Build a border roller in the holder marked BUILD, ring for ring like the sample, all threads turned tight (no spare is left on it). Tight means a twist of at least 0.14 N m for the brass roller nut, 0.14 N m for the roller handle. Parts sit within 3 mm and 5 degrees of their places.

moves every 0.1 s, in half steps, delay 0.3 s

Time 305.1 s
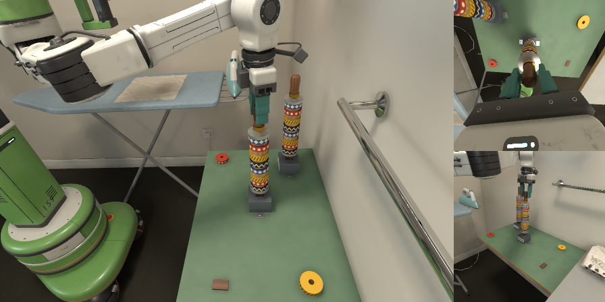C539 R510582379500600500526500403038e428536357

hold
R500500500500500500462
hold
hold
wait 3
R500498500500524500500e496490499
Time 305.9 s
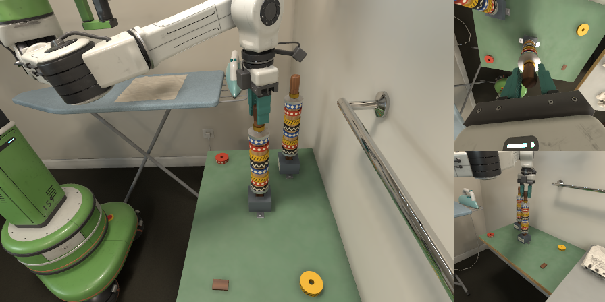C539 R510582379500600500531500405032e428537357

R500498500500568500500
R498498501500602500500
R498498501500612500500e498494499
R500500500500614500500
R500500500500614500500e498488501
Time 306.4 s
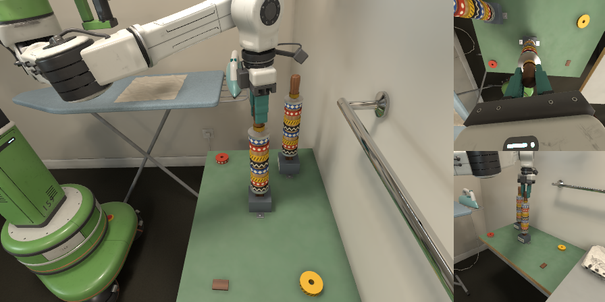C539 R510582379500600500509500400027e428536357

R500500500500614500500
R500500500500614500500e498490501
R500500500500614500500
R498500501500612500500e500492500
R498500501500612500500
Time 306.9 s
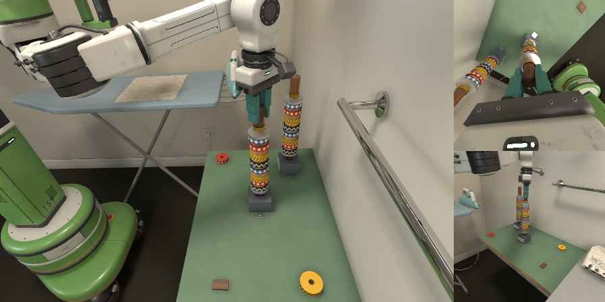C539 R510582379500600500419500441027e427534357

R500500500500614500500e501486502
R500500500500614500500
R500500500500614500500e499484502
R500500500500614500500
R500500500500614500500
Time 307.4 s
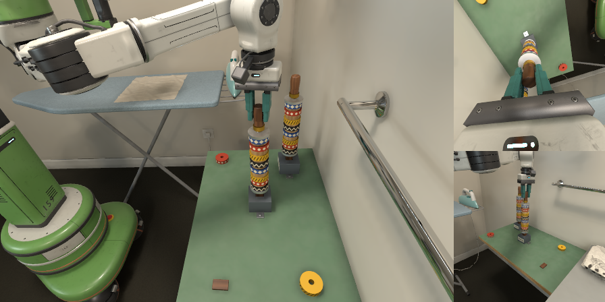C539 R510582379500600500408500539027e427531357

R500500500500612500500e499486502
R500500500500612500500
R500500500500614500500e497482503
R500500500500614500500
R500500500500614500500e499482504
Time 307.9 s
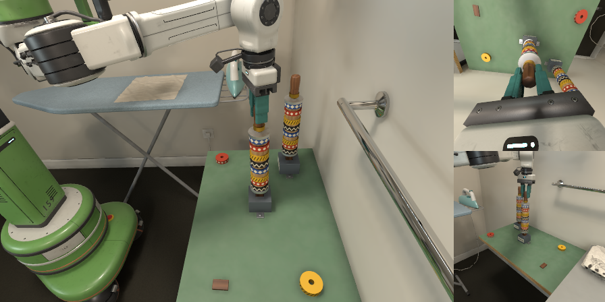C539 R510582379500600500486500599027e427528357

R500500500500614500500
R500500500500614500500
R500500500500614500500e497480505
R498500501500614500500
R498500501500612500500e498478507
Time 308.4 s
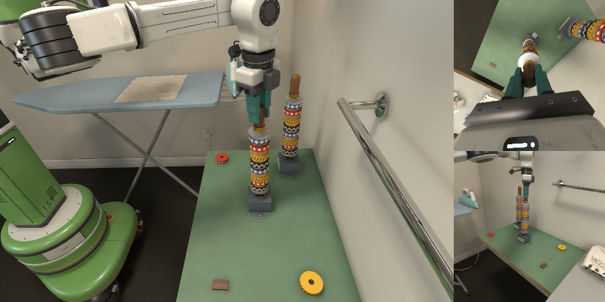C539 R510582379500600500578500562027e427524358

R500500500500612500500
R500500500500614500500e500480508
R500500500500590500511
R500500500500544500500
R500500500500512500500
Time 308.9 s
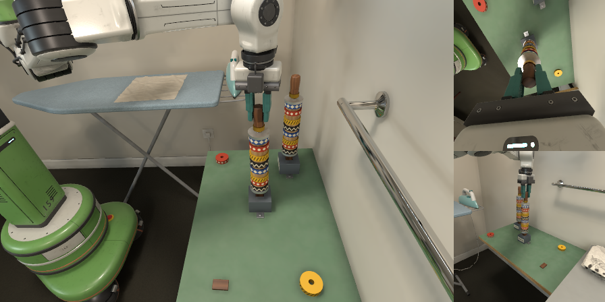C539 R510582379500600500594500465027e426519360

hold
hold
hold
R500498500500476500500
R500498500500434500500e499508496
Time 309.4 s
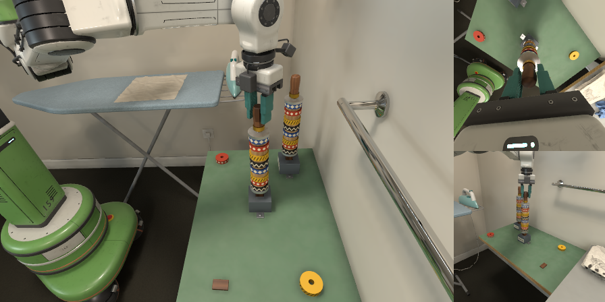C539 R510582379500600500572500430037e426517361

R498498501500404500500
R498498501500394500500
R500500500500394500500e500520494
R500500500500392500500
R500500500500392500500e501516496
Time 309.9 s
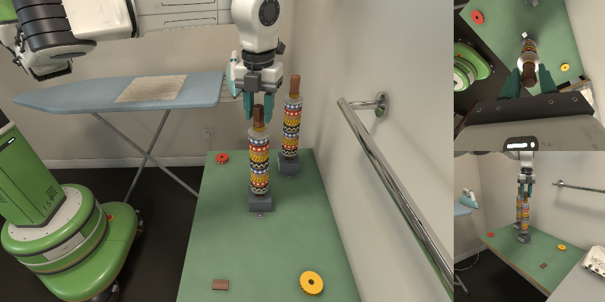C539 R510582379500600500593500464038e426519360

R499500498500392500500
R500498500500394500500e501514496
R500500500500394500500
R500500500500392500500e501512498
R498500501500392500500
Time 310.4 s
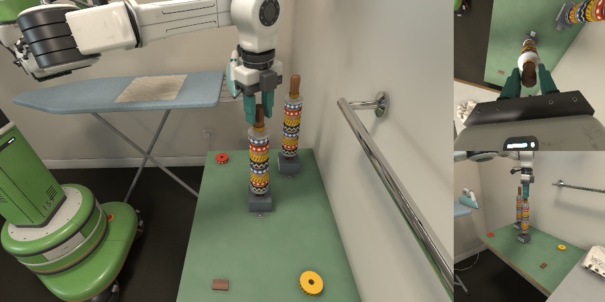C539 R510582379500600500582500558038e426524358

R500498500500392500500
R500500500500392500500e504514499
R500500500500394500500
R498498501500394500500e502508499
R500500500500392500500
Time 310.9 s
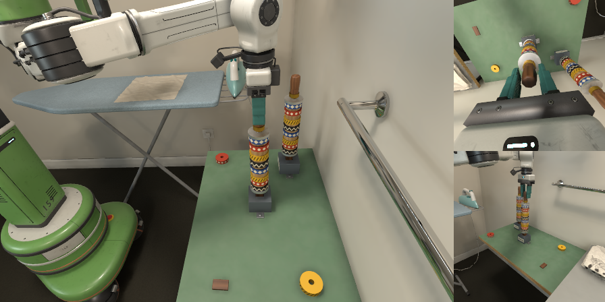C539 R510582379500600500507500600038e427528357

R500500500500392500500e502508499
R500500500500392500500
R498498501500392500500
R500500500500416500500e500506500
R500500500500458500500
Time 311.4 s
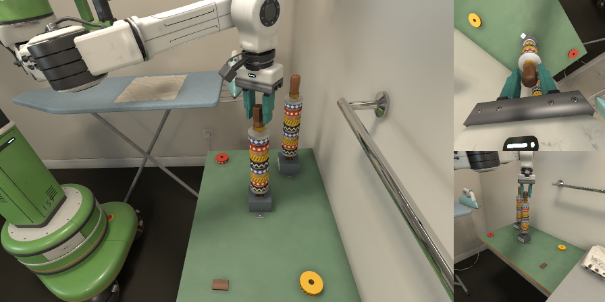C539 R510582379500600500416500553038e427531357

hold
hold
R500498500499500498462
hold
hold
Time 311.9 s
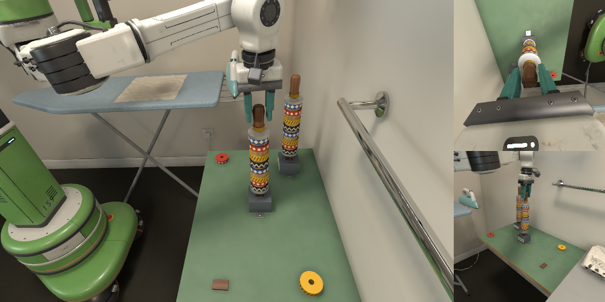C539 R510582379500600500400500498038e427533357

hold
hold
hold
hold
hold
